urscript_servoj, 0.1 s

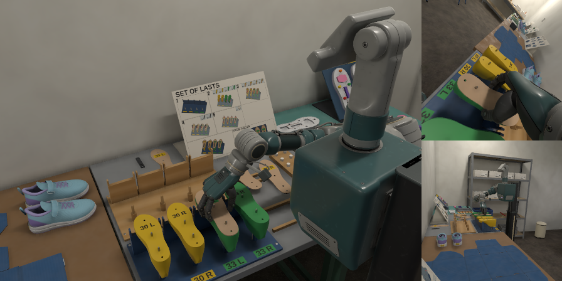R joints 55 26 -71 121 59 -70 2, 370 116 116, 5 0 -100, 13 99 0, 52, tips 15 13 125, 24 78 126, 6 82 125, -10 42 56, -22 42 51. Torso joints 714. Base. Camera -307 582 880, 71 -46 -53, -56 -83 -3
servoj([0.9585, 0.4468, -1.2479, 2.1093, 1.0241, -1.2170, 0.0428])
rq_move(117)
set_thumb([0.015, 0.013, 0.125])
set_index([0.024, 0.078, 0.126])
set_middle([0.006, 0.082, 0.125])
set_ring([-0.010, 0.042, 0.056])
set_little([-0.022, 0.042, 0.051])
set_torso([0.714])
set_base([0.000, 0.000, 0.0000])

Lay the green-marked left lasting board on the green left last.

servoj([0.9579, 0.4470, -1.2483, 2.1084, 1.0233, -1.2162, 0.0423])
rq_move(116)
set_thumb([0.015, 0.012, 0.125])
set_index([0.024, 0.079, 0.126])
set_middle([0.006, 0.083, 0.125])
set_ring([-0.011, 0.043, 0.056])
set_little([-0.021, 0.041, 0.052])
